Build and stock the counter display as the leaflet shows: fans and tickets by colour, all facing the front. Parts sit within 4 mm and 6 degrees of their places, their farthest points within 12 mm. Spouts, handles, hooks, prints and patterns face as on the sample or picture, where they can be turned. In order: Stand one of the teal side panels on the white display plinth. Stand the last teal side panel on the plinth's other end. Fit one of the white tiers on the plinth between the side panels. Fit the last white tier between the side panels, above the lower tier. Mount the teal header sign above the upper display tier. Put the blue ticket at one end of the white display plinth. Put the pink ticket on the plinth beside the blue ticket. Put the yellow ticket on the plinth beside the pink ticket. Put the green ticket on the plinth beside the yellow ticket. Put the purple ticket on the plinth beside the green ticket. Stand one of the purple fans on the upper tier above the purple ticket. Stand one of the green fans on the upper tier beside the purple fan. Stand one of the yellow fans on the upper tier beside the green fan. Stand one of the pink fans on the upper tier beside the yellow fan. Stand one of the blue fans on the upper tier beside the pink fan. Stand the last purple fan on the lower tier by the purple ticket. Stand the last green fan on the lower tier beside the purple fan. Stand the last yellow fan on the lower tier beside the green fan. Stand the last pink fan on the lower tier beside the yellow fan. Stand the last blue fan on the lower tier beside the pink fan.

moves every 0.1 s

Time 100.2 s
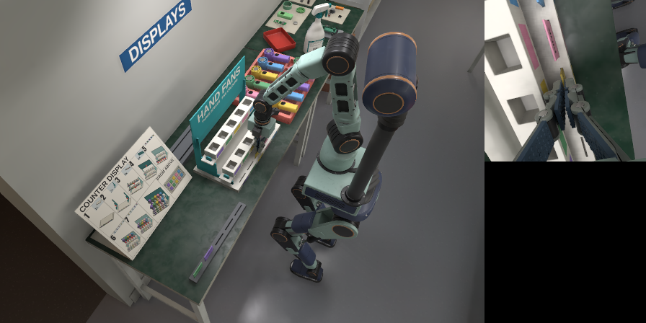C555 R518802483497600502588504452002e569663459

hold
hold
hold
R500500500500500500510
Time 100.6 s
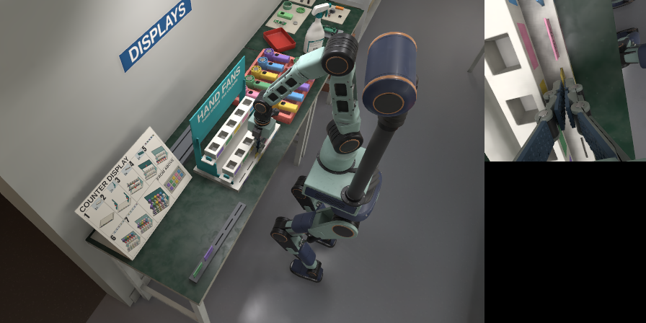C555 R518803483497600502588504452002e569663459

hold
R500499500500500500504
R499499500501500503500
R498498501502500505500
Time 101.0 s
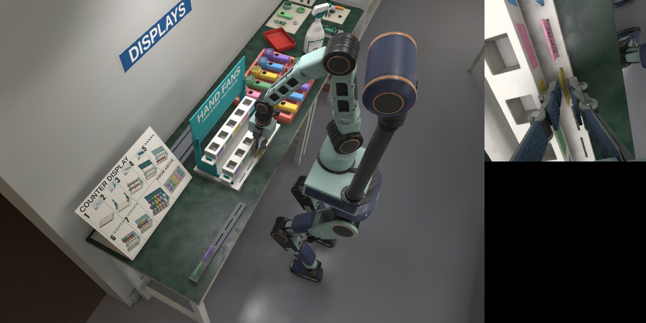C555 R518803483494600503587506452016e570663459

R499498500502500504500
R499499500
hold
hold
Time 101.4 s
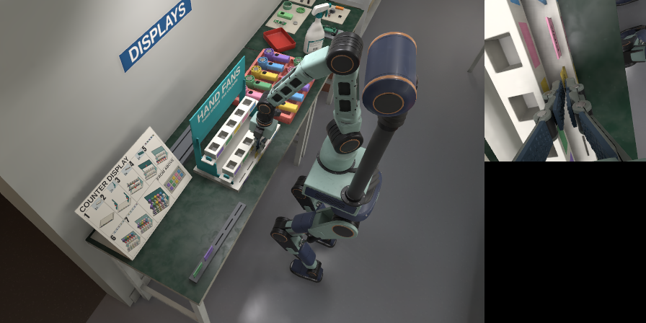C555 R517802483492600504587509452005e572662459

hold
hold
hold
hold
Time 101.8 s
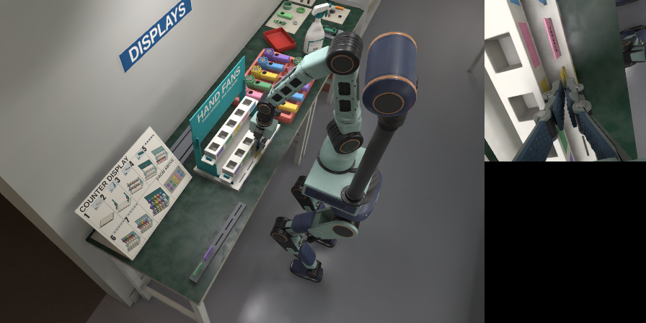C555 R517802483492600504587509452005e572663459

hold
hold
hold
hold
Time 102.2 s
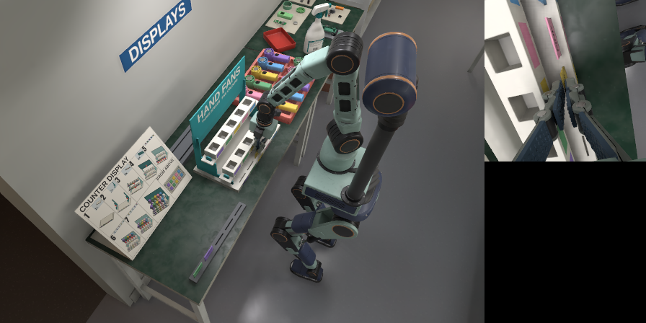C555 R517802483492600504587509452005e572663459

hold
hold
R500493500
R500486499
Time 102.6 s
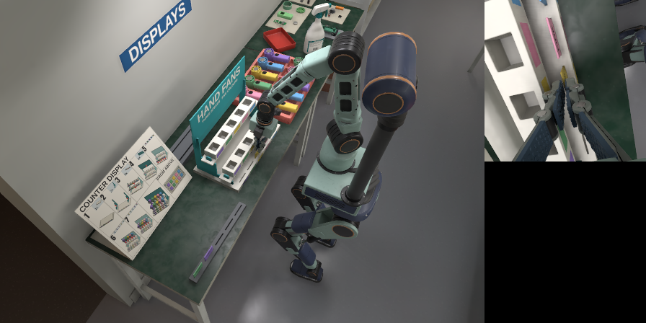C555 R517800483492600504587509452005e573662460

R497482493
R493482483500500499500
R487488468499500497500
R482494456497500496537
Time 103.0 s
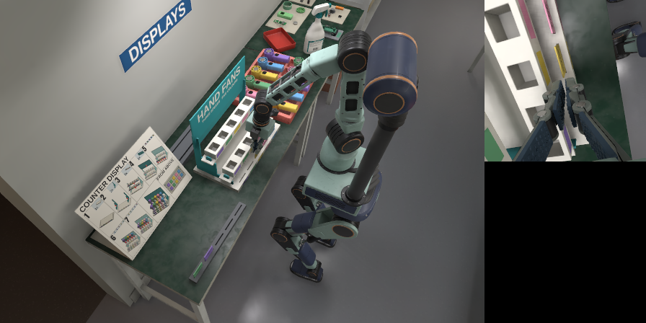C555 R513794473494600503588507452005e579661459

R480499451497501495500
R479501449497501495500e475506480
R478503448497500495500
R478503450496500496500
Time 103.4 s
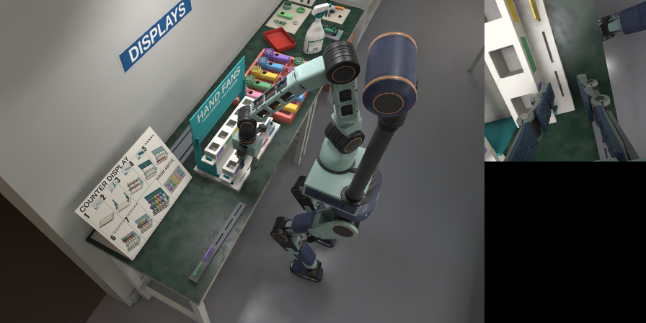C555 R504794451502600500587498451042e568664451

R478502451496500496500
R478502450496500496500
R478502450496500495500
R477501450497500496500
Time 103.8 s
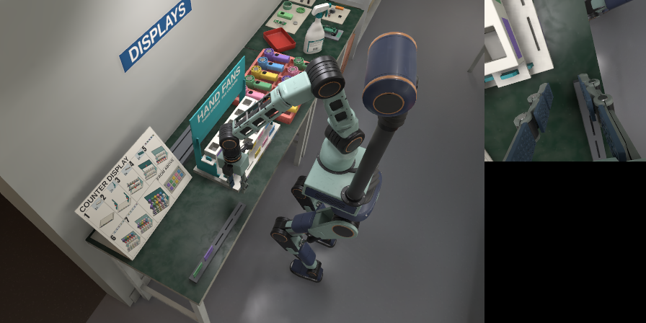C555 R495795430510599495587489451042e557669442

R477500451498500497500
R477499449498500498500
R476498452
R476497451
